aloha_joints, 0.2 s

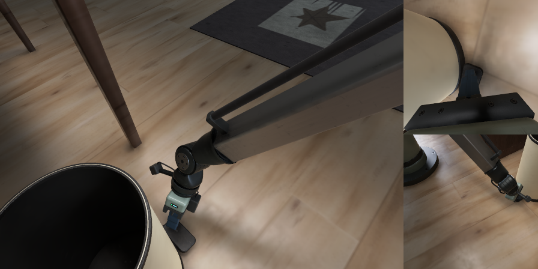R joints -30 47 317 325 42 -39 155, 772 531 34, 0 49 -87, 41 -79 -45, 0. Camera 511 609 681, 49 -41 -77, -71 -70 -8
[-0.531, 0.823, 0.317, 0.325, 0.738, -0.685, 2.700, 0.00]

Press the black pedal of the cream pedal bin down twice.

[-0.532, 0.836, 0.310, 0.318, 0.724, -0.693, 2.715, 0.00]
